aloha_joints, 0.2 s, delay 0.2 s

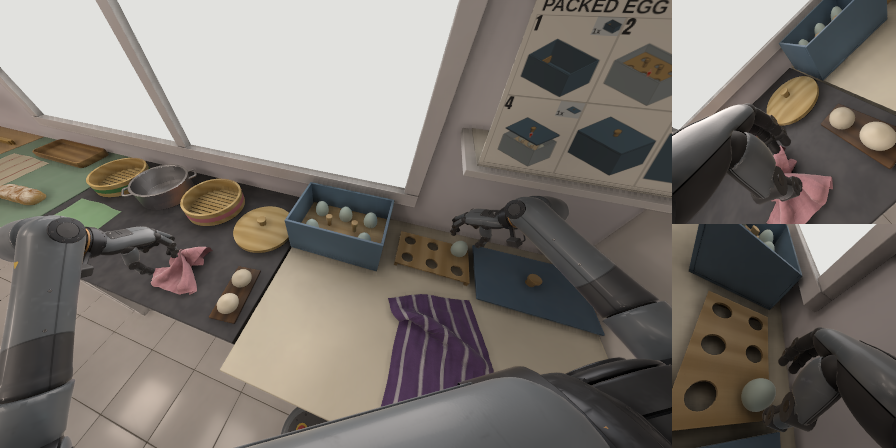R joints -11 61 9 97 77 -57 -37, 489 -527 888, 5 -11 -99, 87 49 -1, 59, tips 17 9 123, 27 85 125, 6 84 125, -13 40 67. L joints 10 35 12 107 59 -89 -31, 538 368 956, -1 0 -100, -76 64 0, 44, tips 16 -16 124, 26 -77 125, 6 -77 124, -13 -40 67. Torso joints 702. Base. Camera 127 -16 1455, 66 -14 -74, -20 -98 0
[0.168, 0.610, 0.212, 1.867, 1.022, -1.557, -0.544, 0.46, 0.016, -0.016, 0.124, 0.026, -0.077, 0.125, 0.006, -0.077, 0.124, -0.013, -0.040, 0.067, -0.187, 1.072, 0.153, 1.695, 1.346, -0.992, -0.642, 0.61, 0.017, 0.009, 0.123, 0.027, 0.085, 0.125, 0.006, 0.084, 0.125, -0.013, 0.040, 0.067, 0.702, 0.000, 0.000, 0.000]

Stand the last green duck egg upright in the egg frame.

[0.169, 0.611, 0.212, 1.867, 1.022, -1.558, -0.544, 0.45, 0.016, -0.016, 0.124, 0.026, -0.077, 0.125, 0.006, -0.077, 0.125, -0.013, -0.040, 0.067, -0.165, 1.038, 0.106, 1.647, 1.327, -0.957, -0.677, 0.62, 0.017, 0.009, 0.123, 0.027, 0.085, 0.125, 0.006, 0.084, 0.125, -0.013, 0.040, 0.066, 0.702, 0.000, 0.000, 0.000]
